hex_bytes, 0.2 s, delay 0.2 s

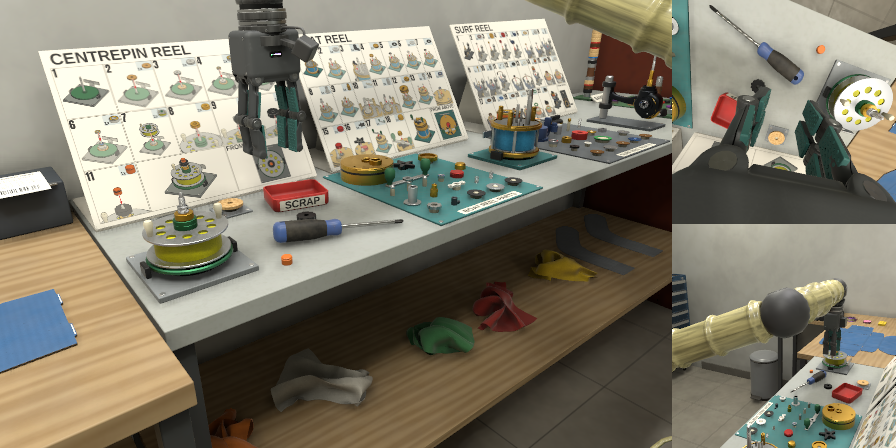R -96 170 710, 0 100 -1, -80 0 -60, 45. Base. Camera 313, -1 39 92, 100 3 0

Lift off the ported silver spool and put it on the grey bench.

861A7081D8008008009927FE8007FE
